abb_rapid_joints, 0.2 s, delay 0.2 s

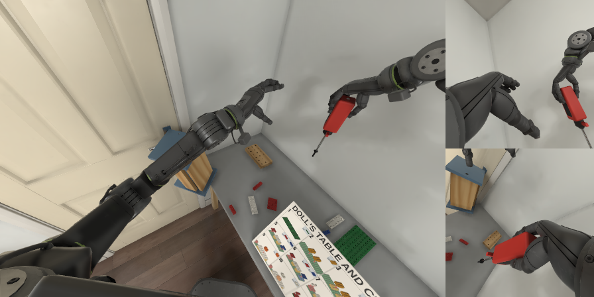R joints 104 63 -89 92 97 -64 -12, 580 -295 1322, 11 -9 -99, 77 64 3, 37, tips 9 19 104, 27 65 108, 9 72 108, -12 59 104, -23 56 92. L joints 44 19 -44 113 16 -29 51, 545 -87 1353, 44 -80 -41, -53 13 -84, 81, tips 13 11 103, 18 -89 104, 3 -89 105, -11 -90 102, -23 -85 87. Torso joints 928. Base. Camera 134 7 1598, 68 8 -73, 12 -99 0
T_ROB_R: MoveAbsJ [103.9,62.5,-88.8,92.4,96.6,-64.0,-11.7], vmax, fine, tool0;
T_ROB_R: g_MoveTo 36.9;
T_ROB_R: Set_thumb [8.6,19.0,103.8];
T_ROB_R: Set_index [27.3,64.6,107.9];
T_ROB_R: Set_middle [8.6,72.4,108.4];
T_ROB_R: Set_ring [-11.8,58.7,104.2];
T_ROB_R: Set_little [-22.8,55.7,92.1];
T_ROB_L: MoveAbsJ [43.7,18.6,-44.3,113.1,16.1,-29.1,51.0], vmax, fine, tool0;
T_ROB_L: g_MoveTo 80.6;
T_ROB_L: Set_thumb [13.0,10.9,103.1];
T_ROB_L: Set_index [17.9,-88.7,104.4];
T_ROB_L: Set_middle [3.3,-89.5,105.3];
T_ROB_L: Set_ring [-10.5,-89.9,102.0];
T_ROB_L: Set_little [-23.3,-85.0,87.3];
Set_torso [927.9];
Set_base [0.0,0.0,0.0];

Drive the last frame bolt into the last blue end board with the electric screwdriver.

T_ROB_R: MoveAbsJ [104.0,62.5,-88.8,92.5,96.6,-64.1,-11.6], vmax, fine, tool0;
T_ROB_R: g_MoveTo 21.9;
T_ROB_R: Set_thumb [13.6,50.6,91.8];
T_ROB_R: Set_index [24.6,54.2,107.0];
T_ROB_R: Set_middle [5.7,49.5,102.5];
T_ROB_R: Set_ring [-11.5,56.3,103.6];
T_ROB_R: Set_little [-22.7,55.6,92.1];
T_ROB_L: MoveAbsJ [37.5,18.8,-35.7,111.0,10.6,-19.1,50.7], vmax, fine, tool0;
T_ROB_L: Set_thumb [12.9,11.1,103.7];
T_ROB_L: Set_index [17.8,-89.1,104.2];
T_ROB_L: Set_middle [3.0,-89.0,104.9];
T_ROB_L: Set_ring [-10.5,-90.0,101.9];
T_ROB_L: Set_little [-23.9,-87.7,85.5];
Set_base [-0.1,-0.1,0.0];
